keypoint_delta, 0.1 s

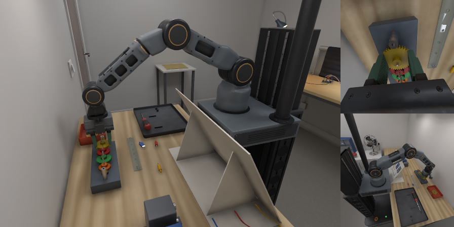R -259 417 646, 1 100 0, 94 -1 35, 41. Base. Camera 498, 0 43 90, 100 1 0

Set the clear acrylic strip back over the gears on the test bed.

R500500500496500498504500501 B500500500
